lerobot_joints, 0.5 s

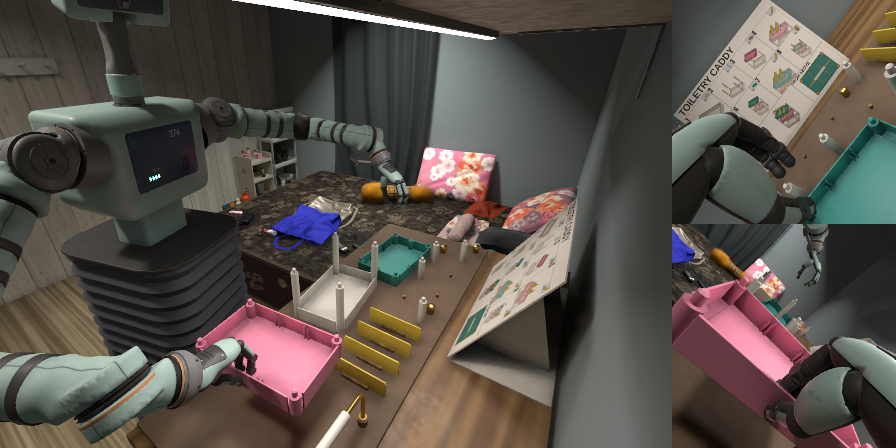R joints 18 54 -10 90 130 -83 -45, 445 -298 932, 9 30 -95, 28 91 32, 0, tips 12 35 103, 18 43 105, 4 45 105. L joints 48 70 -44 89 97 -55 11, 567 324 999, 8 -4 -100, -87 48 -9, 30, tips 13 -18 104, 17 -61 105, 3 -60 105. Torso joints 308. Base. Camera 716 -582 1374, -31 84 -44, 94 33 -2
{"right_j1.pos": 17.7, "right_j2.pos": 54.3, "right_j3.pos": -10.0, "right_j4.pos": 90.4, "right_j5.pos": 129.7, "right_j6.pos": -82.9, "right_j7.pos": -44.7, "right_grip.pos": 0, "right_thumb_x.pos": 11.7, "right_thumb_y.pos": 34.7, "right_thumb_z.pos": 103.5, "right_index_x.pos": 17.8, "right_index_y.pos": 42.7, "right_index_z.pos": 105.3, "right_middle_x.pos": 3.8, "right_middle_y.pos": 44.9, "right_middle_z.pos": 105.1, "left_j1.pos": 48.4, "left_j2.pos": 69.7, "left_j3.pos": -43.7, "left_j4.pos": 89.0, "left_j5.pos": 97.0, "left_j6.pos": -54.8, "left_j7.pos": 10.6, "left_grip.pos": 37, "left_thumb_x.pos": 12.8, "left_thumb_y.pos": -18.1, "left_thumb_z.pos": 104.4, "left_index_x.pos": 17.4, "left_index_y.pos": -60.7, "left_index_z.pos": 105.0, "left_middle_x.pos": 3.2, "left_middle_y.pos": -60.0, "left_middle_z.pos": 104.9, "t1.pos": 308.3, "forward.pos": 0.0, "left.pos": 0.0, "turn_left.pos": 0.0}

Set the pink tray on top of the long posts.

{"right_j1.pos": 17.7, "right_j2.pos": 54.1, "right_j3.pos": -13.3, "right_j4.pos": 111.4, "right_j5.pos": 99.5, "right_j6.pos": -62.5, "right_j7.pos": -12.1, "right_grip.pos": 0, "right_thumb_x.pos": 19.9, "right_thumb_y.pos": 73.8, "right_thumb_z.pos": 75.5, "right_index_x.pos": 14.5, "right_index_y.pos": 13.7, "right_index_z.pos": 86.2, "right_middle_x.pos": 4.4, "right_middle_y.pos": 29.5, "right_middle_z.pos": 95.7, "left_j1.pos": 48.4, "left_j2.pos": 69.7, "left_j3.pos": -43.7, "left_j4.pos": 89.1, "left_j5.pos": 97.0, "left_j6.pos": -54.9, "left_j7.pos": 10.6, "left_grip.pos": 37, "left_thumb_x.pos": 12.6, "left_thumb_y.pos": -18.2, "left_thumb_z.pos": 104.4, "left_index_x.pos": 17.4, "left_index_y.pos": -61.3, "left_index_z.pos": 105.0, "left_middle_x.pos": 3.3, "left_middle_y.pos": -60.2, "left_middle_z.pos": 104.6, "t1.pos": 308.1, "forward.pos": 0.1, "left.pos": 0.1, "turn_left.pos": 0.0}
